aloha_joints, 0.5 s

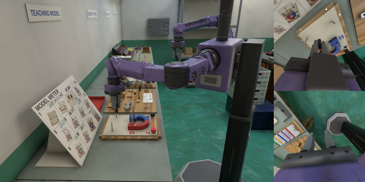R joints 157 51 34 119 -28 -93 -31, 420 -245 244, 0 0 -100, -97 -22 0, 35. L joints 65 95 113 104 -55 -106 32, 413 508 124, 0 -1 -100, -20 -98 1, 14. Torso joints 728. Base. Camera -219 1217 558, 54 -77 -35, -82 -57 -2
[1.138, 1.652, 1.972, 1.816, -0.953, -1.852, 0.552, 0.14, 2.747, 0.892, 0.596, 2.082, -0.491, -1.620, -0.533, 0.37, 0.728, 0.000, 0.000, 0.000]

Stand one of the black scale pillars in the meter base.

[1.035, 1.737, 1.995, 1.693, -0.958, -1.754, 0.291, 0.00, 2.748, 0.892, 0.596, 2.082, -0.492, -1.621, -0.533, 0.37, 0.728, 0.000, 0.000, 0.000]
